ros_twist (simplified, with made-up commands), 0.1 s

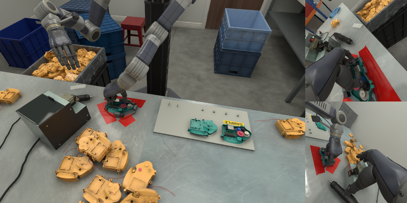R 513 -240 193, 24 24 -94, 66 67 34, 96, tips 15 -12 123, 21 106 124, 4 106 125, -13 107 122, -28 104 102. L 535 -68 25, 0 0 -100, 0 100 0, 14, tips 18 -27 107, 18 -66 109, 6 -45 63, -10 -43 56, -22 -42 51. Base. Camera 1067 217 611, -69 -15 -71, -22 98 0

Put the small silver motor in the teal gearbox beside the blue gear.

right_twist: {linear: {x: 0.000, y: 0.000, z: 0.000}, angular: {x: 0.00, y: 0.00, z: 0.00}}
right_gripper: {position: 0.096}
right_thumb: {thumb_x: 0.000, thumb_y: 0.000, thumb_z: 0.000}
right_index: {index_x: 0.000, index_y: 0.000, index_z: 0.000}
right_middle: {middle_x: 0.000, middle_y: 0.000, middle_z: 0.000}
right_ring: {ring_x: 0.000, ring_y: 0.000, ring_z: 0.000}
right_little: {little_x: 0.000, little_y: 0.000, little_z: 0.000}
left_twist: {linear: {x: 0.000, y: 0.000, z: 0.000}, angular: {x: 0.00, y: 0.00, z: 0.00}}
left_gripper: {position: 0.000}
left_thumb: {thumb_x: 0.003, thumb_y: 0.013, thumb_z: 0.001}
left_index: {index_x: -0.006, index_y: -0.011, index_z: 0.005}
left_middle: {middle_x: 0.000, middle_y: 0.000, middle_z: 0.000}
left_ring: {ring_x: 0.000, ring_y: 0.000, ring_z: 0.000}
left_little: {little_x: 0.000, little_y: 0.000, little_z: 0.000}
cmd_vel: {linear: {x: 0.000, y: 0.000}, angular: {z: 0.00}}
